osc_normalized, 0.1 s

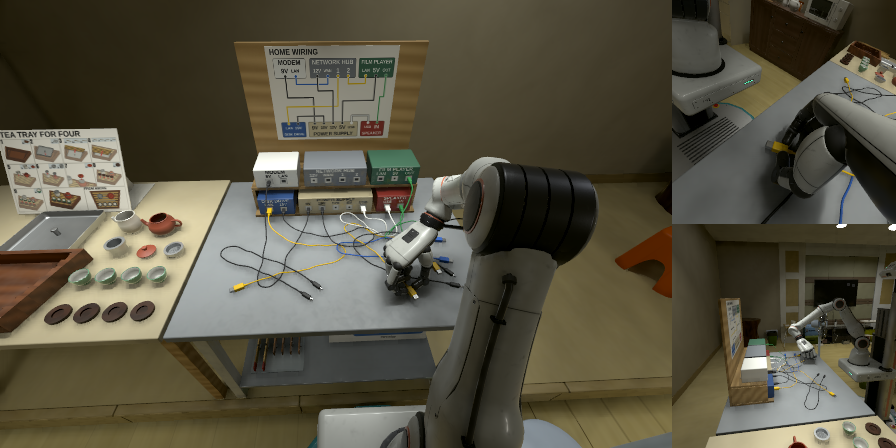R 444 -64 13, -29 -9 -95, -30 95 0, 1, tips 25 49 153, 26 82 156, 9 61 100, -14 57 90, -30 56 80. Base. Head -2 42. Camera 25 153 651, 74 -3 -67, -3 -100 0

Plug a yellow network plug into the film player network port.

[0.020, -0.003, 0.083, -0.002, -0.002, -0.099, 1.00, 0.000, 0.000, 0.000, 0.000, 0.000, 0.000, 0.000, 0.000, 0.000, 0.000, 0.000, -0.006, -0.005, 0.005, -0.010, 0.000, 0.000, 0.000, 0.000, 0.000]
